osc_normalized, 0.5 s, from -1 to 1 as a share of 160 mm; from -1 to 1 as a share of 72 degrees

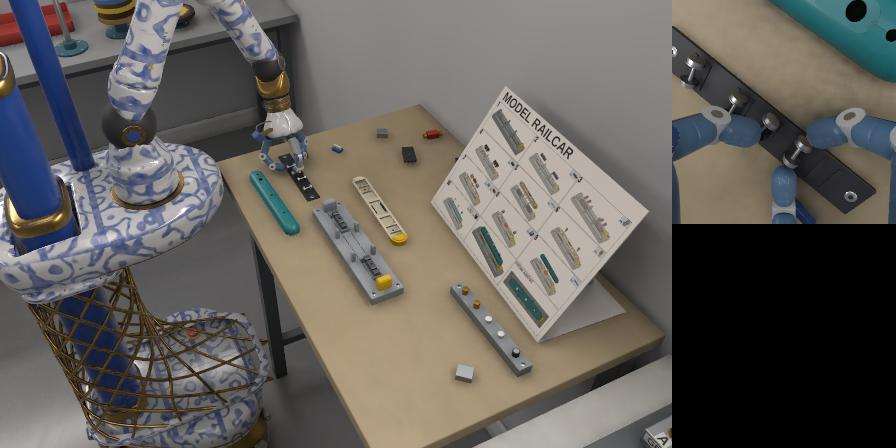R 392 -31 11, 3 -32 -95, -8 94 -32, 35, tips 0 -26 133, 22 13 133, -22 13 132. Base. Camera 9 -1216 950, 28 69 -67, 91 -41 -3

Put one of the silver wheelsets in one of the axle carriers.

[0.000, 0.000, 0.000, 0.000, 0.000, 0.000, 0.69, 0.000, 0.037, 0.000, -0.036, -0.023, 0.000, 0.031, -0.018, -0.001, 0.000, 0.000, 0.000]
